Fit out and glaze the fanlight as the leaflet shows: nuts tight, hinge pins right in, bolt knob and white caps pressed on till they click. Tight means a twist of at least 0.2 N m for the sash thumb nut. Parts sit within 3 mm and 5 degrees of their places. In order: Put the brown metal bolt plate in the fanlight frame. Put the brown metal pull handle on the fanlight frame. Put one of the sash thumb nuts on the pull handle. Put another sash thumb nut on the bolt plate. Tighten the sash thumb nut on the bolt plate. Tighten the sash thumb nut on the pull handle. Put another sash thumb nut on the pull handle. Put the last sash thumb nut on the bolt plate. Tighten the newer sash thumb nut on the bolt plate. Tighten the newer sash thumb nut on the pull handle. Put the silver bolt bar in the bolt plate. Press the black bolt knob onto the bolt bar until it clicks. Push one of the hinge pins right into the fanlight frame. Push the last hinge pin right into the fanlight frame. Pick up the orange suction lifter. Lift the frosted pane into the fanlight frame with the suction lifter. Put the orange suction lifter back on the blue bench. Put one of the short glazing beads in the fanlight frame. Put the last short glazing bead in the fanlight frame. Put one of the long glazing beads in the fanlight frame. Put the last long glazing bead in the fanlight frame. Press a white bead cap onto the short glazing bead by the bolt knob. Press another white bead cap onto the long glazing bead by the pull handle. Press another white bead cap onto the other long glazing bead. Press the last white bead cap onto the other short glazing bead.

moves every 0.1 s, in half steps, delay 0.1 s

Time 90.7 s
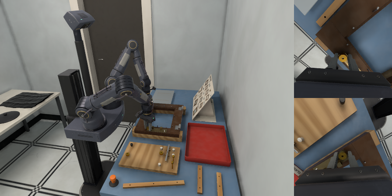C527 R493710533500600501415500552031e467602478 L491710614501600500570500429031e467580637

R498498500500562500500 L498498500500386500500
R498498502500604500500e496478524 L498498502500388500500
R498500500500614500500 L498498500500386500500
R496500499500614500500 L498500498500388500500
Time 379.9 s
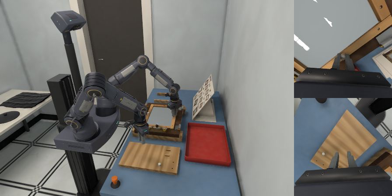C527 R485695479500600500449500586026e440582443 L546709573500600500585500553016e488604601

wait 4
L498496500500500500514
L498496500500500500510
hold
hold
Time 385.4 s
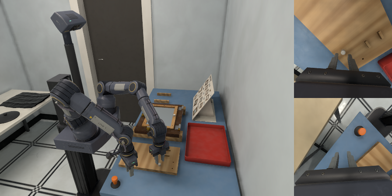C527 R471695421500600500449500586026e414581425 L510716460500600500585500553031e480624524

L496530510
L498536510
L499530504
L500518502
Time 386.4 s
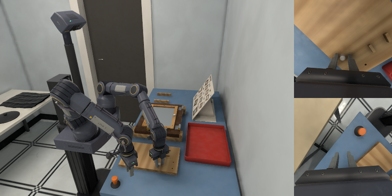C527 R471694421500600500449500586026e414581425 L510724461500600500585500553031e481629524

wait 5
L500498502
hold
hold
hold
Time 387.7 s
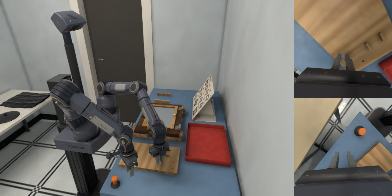C527 R471695421500600500449500586026e414581425 L510715461500600500585500553016e481622526

L505410547
L508436578
L512460601500500500500
L513484609
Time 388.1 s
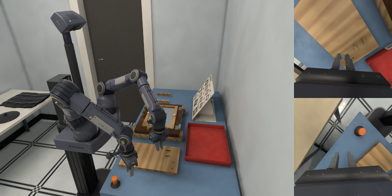C527 R471694421500600500449500586026e414581425 L511700475500600500585500553016e483606540

L514494614e519460584
L512498613e517466586
L512498613
L512498611
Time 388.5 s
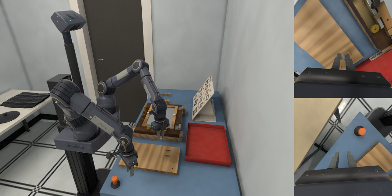C527 R471694421500600500449500586026e414581425 L514700499500600500585500552016e486597558

L514498614
L512498613
L512498611
L512498611
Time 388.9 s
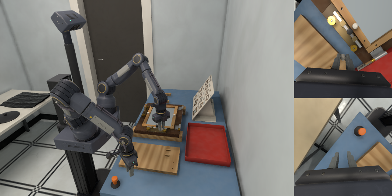C527 R471694421500600500449500586026e414581425 L517699522500600500585500552016e484591574

L512500613
L512500613
L512498611
L513498609e483496570
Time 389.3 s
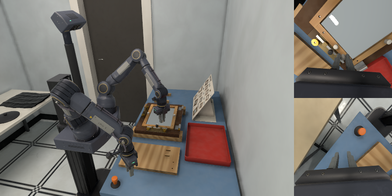C527 R471694421500600500449500586026e414581425 L520700546500600500585500552016e481588589

L514498614
L514498614
L512498611
L510500611
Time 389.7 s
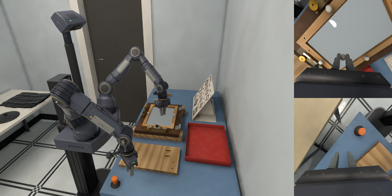C527 R471694421500600500449500586026e414581425 L523699570500600500585500552016e476587603

L512498611
L513498609
L514498612
L513500609
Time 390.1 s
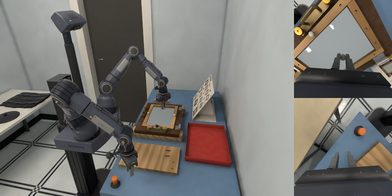C527 R471694421500600500449500586026e414581425 L526699593500600500585500552016e471588613

L512500611
L509502605
L507508580
L506510554
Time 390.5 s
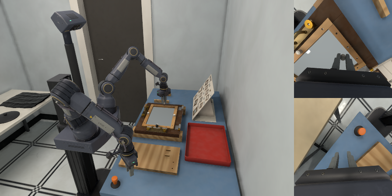C527 R471694421500600500449500586026e414581425 L528700614500600500585500553016e468591621

L502506527
hold
L498500500
hold
hold
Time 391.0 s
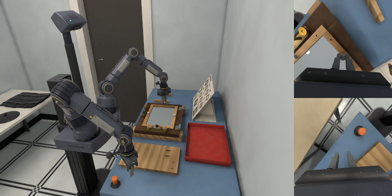C527 R471694421500600500449500586026e414581425 L529701618500600500585500553016e468592622

hold
hold
hold
hold
L496498497
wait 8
L498500500
L498504502
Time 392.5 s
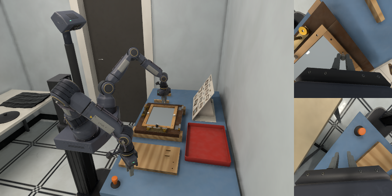C527 R471694421500600500449500586026e414581425 L529701617500600500585500553016e468592622

L497508504
L497510504
L498510500
L498510500
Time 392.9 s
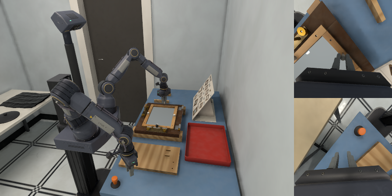C527 R471694421500600500449500586026e414581425 L529703618500600500585500553016e469594622

L498508500
L498508500
L498508500
L498510500
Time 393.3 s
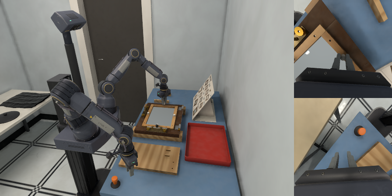C527 R471694421500600500449500586026e414581425 L529706618500600500585500553016e470595622

L498510500e503512507
L498510500
L498508500
L498508500
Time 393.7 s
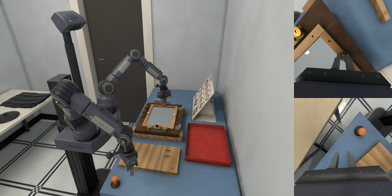C527 R471694421500600500449500586026e414581425 L528708618500600500585500553016e471596623

L498510500
L498498500
hold
hold
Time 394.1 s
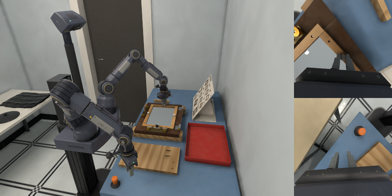C527 R471694421500600500449500586026e414582425 L528709618500600500585500553016e471597623

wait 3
L498498500500500500515
L498498500500500500510
hold
hold
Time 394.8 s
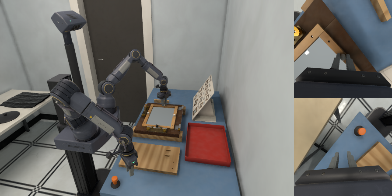C527 R471694421500600500449500586026e414581425 L528709618500600500585500552031e471597623

hold
hold
hold
L498476500
L497452506
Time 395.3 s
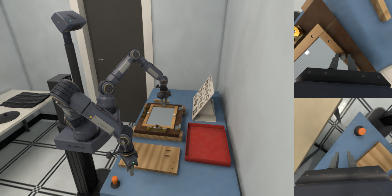C527 R471694421500600500449500586026e414582425 L528708618500600500585500553026e470596623

L487438532
L474440563500500500534
L466450588
L462466597
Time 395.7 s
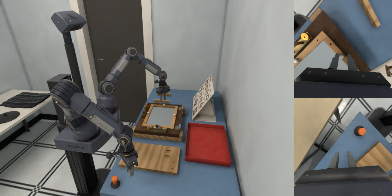C527 R471694421500600500449500586026e414581425 L525696626500600500585500553029e461589626

L462478599
L461480603
L461480601
L462482595
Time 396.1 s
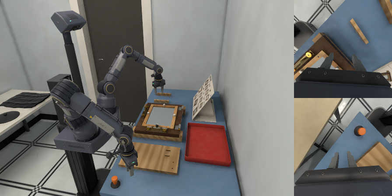C527 R471694421500600500449500586026e414582425 L517691648500600500585500553060e454589631

L469486576
L477490553
L487494528
L494496509
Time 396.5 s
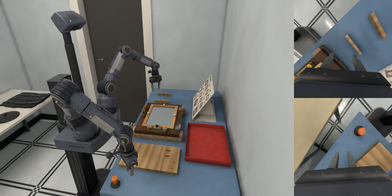C527 R471694421500600500449500586026e414582425 L512689663500600500585500553060e451590634

hold
hold
hold
hold
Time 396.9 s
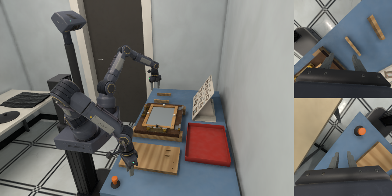C527 R471694421500600500449500586026e414582425 L512688663500600500585500553060e451590634

hold
hold
hold
hold
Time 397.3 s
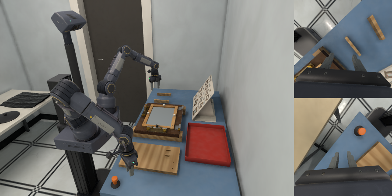C527 R471694421500600500449500586026e414582425 L512688663500600500585500553060e451590634

done
